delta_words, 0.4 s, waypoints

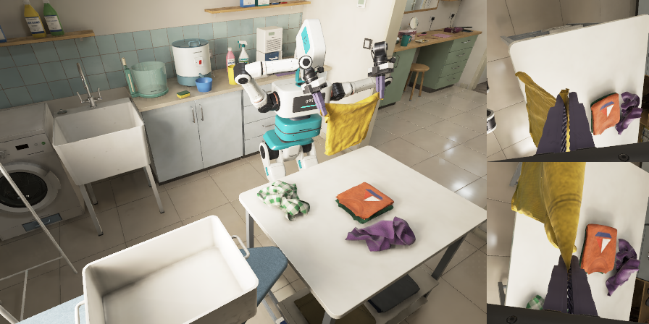R 381 612 1282, 39 87 -31, 42 -46 -78, 3. L 735 613 1474, 3 87 -49, 43 -45 -78, 5. Base. Camera 952, -1 57 82, 100 3 0

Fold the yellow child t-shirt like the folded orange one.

R left 17 down 49 away 33 tipaway 4 tipleft 2 close 3 L left 18 down 49 away 33 tipaway 4 tipleft 2 close 5
